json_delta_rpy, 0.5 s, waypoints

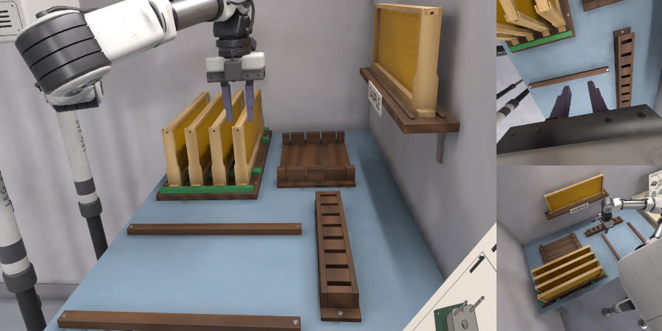R 582 10 242, 0 -1 -100, 100 -1 0, 32. Base. Camera 714 -818 458, -14 92 -36, 99 12 -7

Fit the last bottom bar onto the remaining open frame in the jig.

{"done": true}
